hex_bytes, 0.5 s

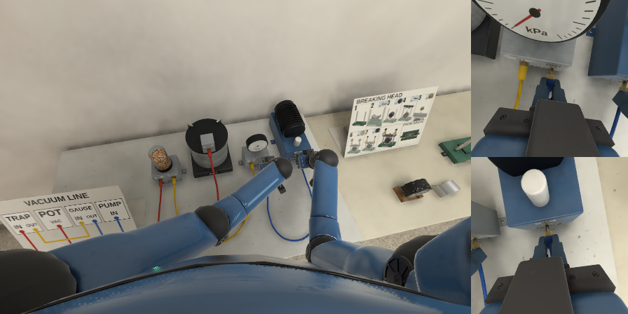R 290 838 474, -10 88 47, 98 0 20, 14. L 132 838 442, -10 87 47, 98 0 20, 14. Base. Camera 897, 0 86 51, 100 0 0

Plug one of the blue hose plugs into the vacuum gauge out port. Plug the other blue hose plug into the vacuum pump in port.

86F80783B800800800FFF87180883B800800800FFF7FC7FF7FF
